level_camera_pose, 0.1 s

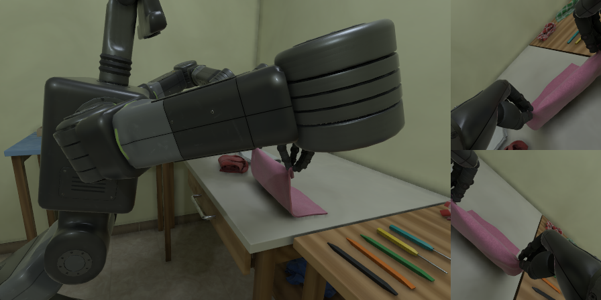R 170 195 602, 7 100 4, 90 -8 43, 0, tips 15 40 124, 23 52 126, 2 49 126, -12 47 121, -28 49 110. L 116 195 801, 8 100 0, -99 7 -10, 0, tips 14 -38 124, 22 -49 125, 4 -51 125, -12 -47 121, -28 -49 109. Base. Camera 1139, 1 26 96, 100 -4 0
R543549400507600504590492543000t500500500i500500500m500500500r500500500l500500500 L529549450508600500401507490000t500500500i500500500m500500500r500500500l500500500 B500500500

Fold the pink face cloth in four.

R540551400506600503590493543000t504530484i496480491m502490495 L526551450507600500401507490000t506468484i497519491m501509495
